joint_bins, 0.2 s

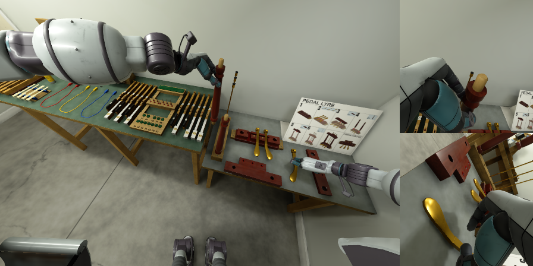R joints 61 85 -95 92 7 22 13, 497 -577 42, 49 -12 -86, 32 94 6, 16, tips 24 32 133, 26 83 135, 9 54 93. L joints 112 47 -100 120 54 -34 106, 657 -52 478, -6 -73 -68, -100 7 1, 10, tips 22 -36 153, 23 -78 154, 9 -56 79. Torso joints 525. Base. Camera 154 3 790, 59 2 -81, 3 -100 0

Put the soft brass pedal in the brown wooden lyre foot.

130 123 123 123 136 127 122 35 128 128 128 128 128 128 128 128 128 128 128 128 128 128 128 128 0 128 128 128 128 128 128 128 128 128 128 128 128 128
